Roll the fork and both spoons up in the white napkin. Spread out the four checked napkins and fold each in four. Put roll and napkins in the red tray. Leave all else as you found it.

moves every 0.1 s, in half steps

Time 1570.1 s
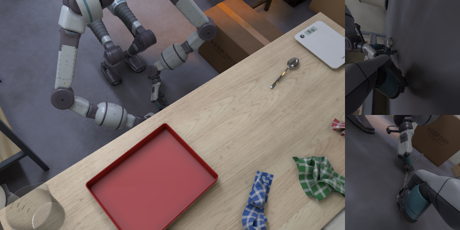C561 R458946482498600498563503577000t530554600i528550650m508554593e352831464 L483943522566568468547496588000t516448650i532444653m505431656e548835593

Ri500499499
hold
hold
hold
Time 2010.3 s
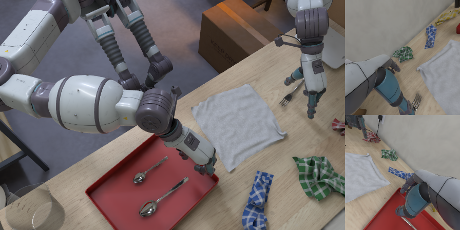C561 R514713329500600500585500447044t521519656i528600658m506568641e380668366 L604715388500600500464500593085t521514652i522370653m508445593e613673526

Rt501470497i494529495m502487459
Rt501481496i496516496m501498474
Rt500491498m500499487
Rm500499493
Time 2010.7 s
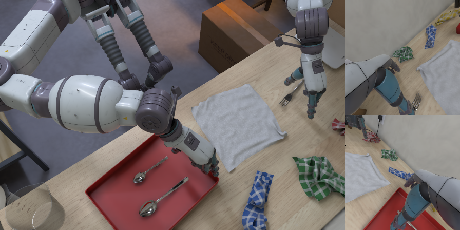C561 R514713329500600500585500447084t522488652i522628653m508555597e380668366 L604715388500600500464500593085t521514652i522370653m508445593e613673526

hold
Ri499497501m500500498 Lt500497501i500504501
R492500499498502500500t500503501i499489502 L502500504500498500500t500492501i500511502
R480502500498506500500t500507502i500486502 L503502510500494500500t500489501i500513502
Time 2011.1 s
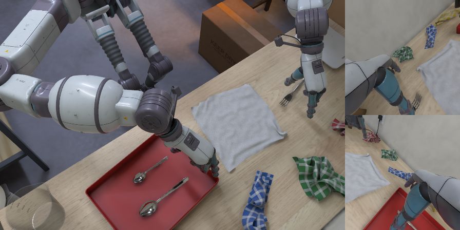C561 R513713329500600500585500447082t521487652i521625654m508554593e379668366 L604715388500600500464500593079t521510653i522375654m508445593e613673526

R468504499500510500500t500510501i500487500 L504502516500490500500t500488501i500513501
R460504498500512500500t500511501i500490500e469496509 L506502521500486500500t500489500i500511500
R456506498500514500500t500510500i500490500e463496513 L508504523500484500500t500489500i500511500e502496518
R452506497500516500500t500510500i500490496e458500514 L510508527500484500500t500490500i500510496e502490522
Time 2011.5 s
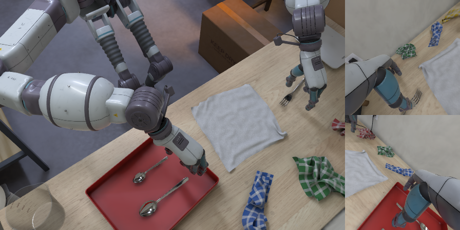C561 R506714329500600500580500440061t522500654i521608655m508554593e372668368 L605716392500600500456500590056t522495653i522392655m508445593e614674530

R450506499500516500500t500510500i501490490 L511506529500482500500t500491496i500510490e502492524
R446510499500516500500t500509499i502491485 L509508529500482500500t501490489i502509485e502504520
R448510499500516500500t500508495i503491485 L509508529500482500500t502490485i503509485e502506520
R448512497500516502500t501509489i502491491 L511510529502482500500t501493487i502509491e502502522
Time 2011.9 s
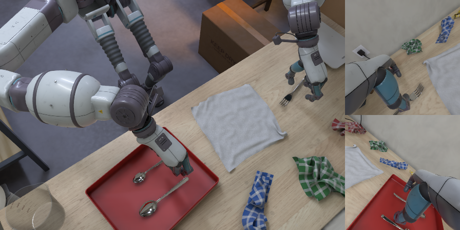C561 R495716328501600499572499431041t522512652i524594639m508554593e363669372 L608718398500600499444500583035t523481643i524406639m508445593e614673535

R452510497500516502500t502510483i502491496 L511510527502484500500t501494490i501509496e500496516
R454512500500516502500t502510484i501490499 L510510527502484500500t500492494i501510499e501502514
R458514500502514500500t501509491i501490500 L508512525500486500500t500490497i501510500e501506514
R466514499500512500500t500509496i500495500 L508512523500486500500t500491499i500505500e501504514
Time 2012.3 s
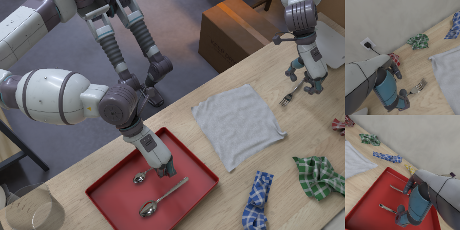C561 R485718328500600500564500423022t524525634i526581635m508554593e355670375 L610720404500600500435500576019t523472633i526418635m508445593e615674539

R474512500500508500500t500509499i500496500 L508512519500488498500i501504500
R480514500500506502500i500498500 L506512517502492498500t500494500i500502500
R484516498500506502500t500506500 L505516515502494500500t501502499i501503499
R488520499500506500500t500502500 L505516513500494500500t501496497i501509496m500500497
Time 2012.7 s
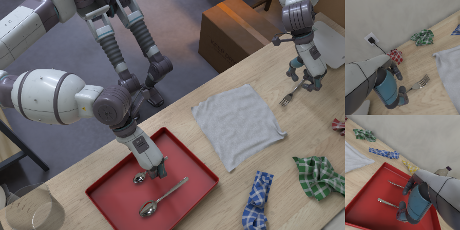C561 R480721328500600499559500420011t524535633i526578635m508554593e352671377 L611722408500600500430500571010t524465633i526422635m508445593e615675541

R490522499t500502500 L505520511500494500500t501500500i499500500m500501500
R490524501500502500500t500503500 L503520510500494500500t500497501i500497501m500500501
R490524501500504500500t500500499i500498499 L503520508t500501501i500497501
R492522501t501503498i501495498m500500497 L503520508500496500500t500495498i501506498m500500498
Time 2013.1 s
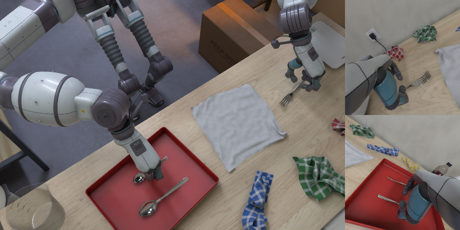C561 R478726328500600499558499418008t524537633i526578635m508554593e350673377 L612726410500600500427500568008t525463633i527423635m508446593e615676543

R494518499t500502500i500499500m500501500 L503518506t500499500i500499500m501500500
R496516500t500502500i500499500m500501500 L501514506t500498500i499500500m501500500
R498512500t500500501i500503501m500500502 L502508502500498500500t499500502i499496502m500500501
R500506500500502500500
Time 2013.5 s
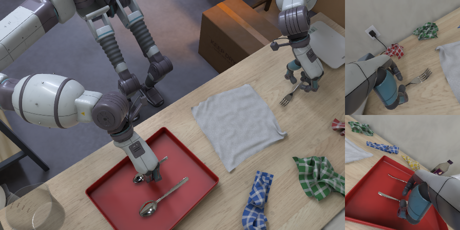C561 R477730328500600499557499418006t524539633i527576635m508555592e349674378 L612730411500600500426500567006t524461633i526424635m509446592e615678544

L500500500
hold
hold
R500502500 L500502500
R500506500500498500500 L500506500
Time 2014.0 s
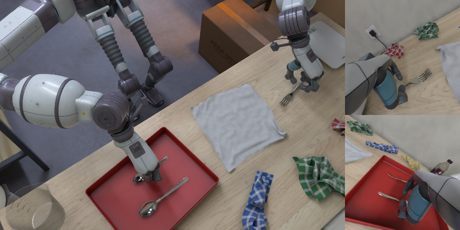C561 R477730328500600499556499417007t524539633i527578635m508554593e349675378 L612730411500600500426500567006t524461634i526423636m509446592e615678544

R500510500 L500512500
R500514500 L502514498
R500516500500498500500 L502518498e500498500
R500518500 L500520500
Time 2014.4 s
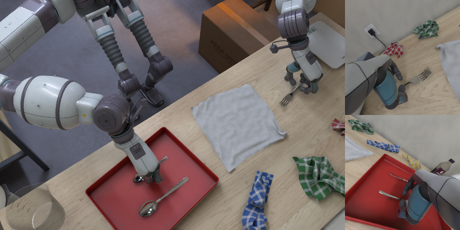C561 R477732328500600499557499418007t524539633i527578635m508554593e349675378 L613732411500600500426500567006t524461634i526423636m509446592e615678544

R500518500500498500500 L500518500
R500518500 L500518500
R500514500500498500500 L500516498
R500512500 L500512498
